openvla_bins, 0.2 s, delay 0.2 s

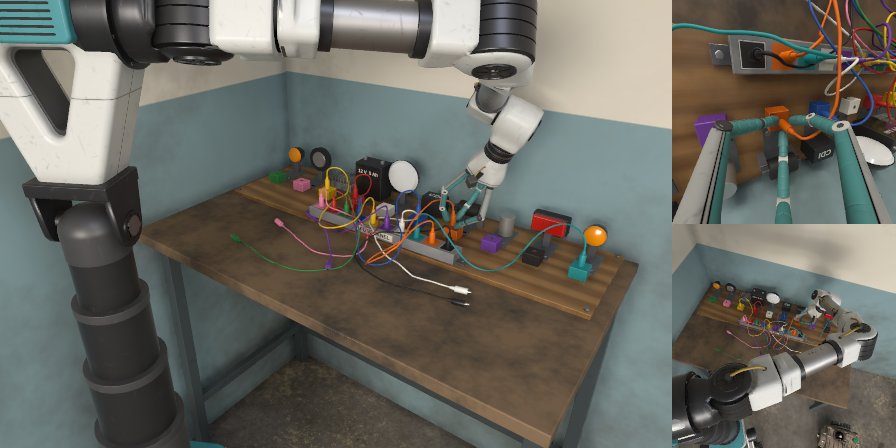R 278 -11 1219, -27 65 71, -32 -75 57, 17, tips 0 -15 200, 13 8 199, -14 7 200. Base. Camera 608, -1 -89 -46

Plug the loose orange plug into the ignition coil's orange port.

127 126 127 121 112 108 25 128 128 128 128 128 128 128 128 128 128 128 128
